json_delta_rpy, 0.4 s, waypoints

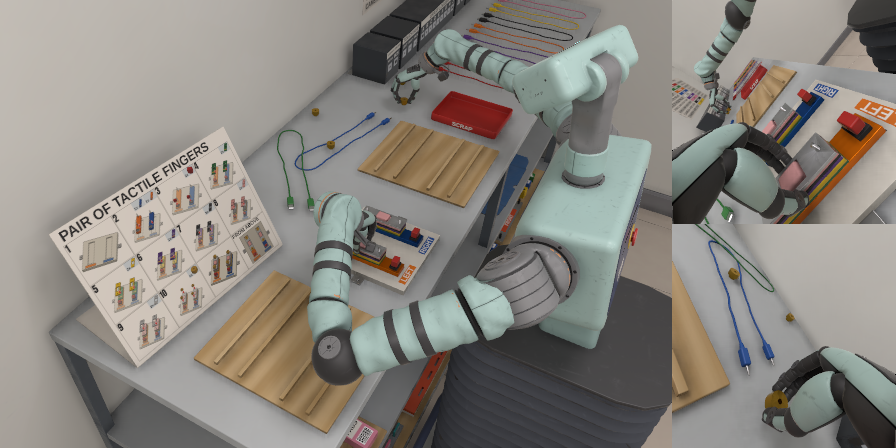R 611 -539 901, 3 1 -100, 94 35 3, 16, tips 13 25 104, 18 54 105, 3 54 105. L 434 56 903, 6 -7 -100, 2 100 -7, 29, tips 12 -18 105, 18 -60 105, 4 -60 105. Base. Camera 15 927 1847, 36 -64 -68, -87 -50 1

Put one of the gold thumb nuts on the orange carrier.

{"right": {"position": {"x": -3.1, "y": 15.1, "z": 23.0}, "rotation": {"roll": 0.1, "pitch": 0.1, "yaw": 1.5}, "grip": 0.01, "thumb": {"thumb_x": 1.0, "thumb_y": 7.9, "thumb_z": -2.1}, "index": {"index_x": -0.4, "index_y": -5.3, "index_z": -1.4}, "middle": {"middle_x": 0.1, "middle_y": -2.3, "middle_z": -0.7}}, "left": {"position": {"x": 0.0, "y": -0.2, "z": -0.8}, "grip": 0.19, "thumb": {"thumb_x": 0.0, "thumb_y": -0.9, "thumb_z": 0.0}, "index": {"index_x": 0.0, "index_y": 0.5, "index_z": 0.0}}}
